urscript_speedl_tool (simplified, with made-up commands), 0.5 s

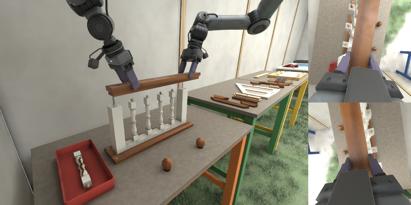R 154 121 754, -32 91 -26, -63 0 78, 54. L -90 122 555, 32 91 26, 63 0 -77, 54. Base. Camera 451, -1 33 94, 100 2 0

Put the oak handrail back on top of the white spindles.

right: speedl(in_tool([-0.022, 0.115, 0.024, 0.00, 0.00, 0.00]), a=5)
right: rq_move(137)
left: speedl(in_tool([-0.004, -0.115, 0.034, 0.00, 0.00, 0.00]), a=5)
left: rq_move(137)
set_base([0.000, 0.000, 0.000])
